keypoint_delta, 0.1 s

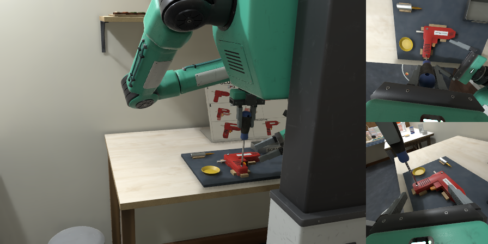R 289 477 1217, -88 47 6, 7 0 100, 110. L 220 359 1181, 0 100 2, 98 0 18, 33. Base. Camera 562, 0 29 96, 100 -1 0

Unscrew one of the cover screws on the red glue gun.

R500500500 L500503500464500503536500497 B500500500
